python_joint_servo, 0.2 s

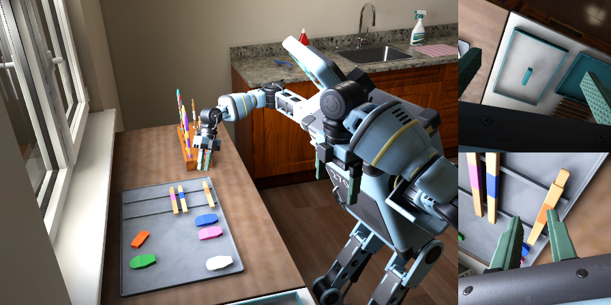R joints 91 94 -67 107 -73 62 76, 452 -472 97, 36 34 -87, -83 -31 -46, 27. L joints 156 49 -82 108 -50 115 -110, 353 238 385, 0 0 -100, 0 100 0, 110. Torso joints 413. Base. Camera 856 883 903, -32 -83 -47, -92 38 -6
right.servo_j([1.580, 1.636, -1.175, 1.868, -1.276, 1.077, 1.330])
right.gripper.move(0.027)
left.servo_j([2.731, 0.858, -1.436, 1.890, -0.864, 2.013, -1.912])
left.gripper.move(0.110)
torso.move(0.413)
base.move(0.000, 0.000, 0.000)

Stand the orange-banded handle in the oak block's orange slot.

right.servo_j([1.582, 1.543, -1.142, 1.809, -1.254, 1.214, 1.591])
